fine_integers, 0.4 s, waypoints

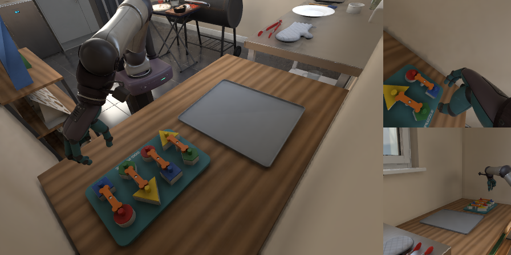R 597 -378 185, 0 0 -100, 17 -99 0, 50, tips 15 14 125, 24 79 125, 6 79 125, -10 41 66, -22 39 59. Base. Camera 1000 -356 564, -56 41 -72, 64 77 -7
59690,-37820,18508,31302,2606,-28,4972,1457,1442,12470,2403,7909,12507,640,7918,12492,-975,4057,6581,-2154,3864,5907,0,0,0

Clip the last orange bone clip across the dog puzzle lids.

59232,-37512,18298,31321,2436,-79,5051,1455,1454,12471,2407,7914,12504,630,8009,12492,-984,4027,6542,-2102,3835,5873,-11,-13,-1
